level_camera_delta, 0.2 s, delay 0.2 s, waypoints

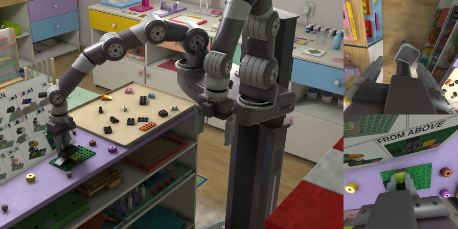R -408 972 1613, 1 100 -1, 60 0 80, 24. L 134 703 1249, 0 100 0, -76 0 65, 94. Base. Camera 1777, 1 45 89, 100 -1 0

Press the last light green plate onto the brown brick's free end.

R501498500501500500508 L501500500500500500500 B500500501
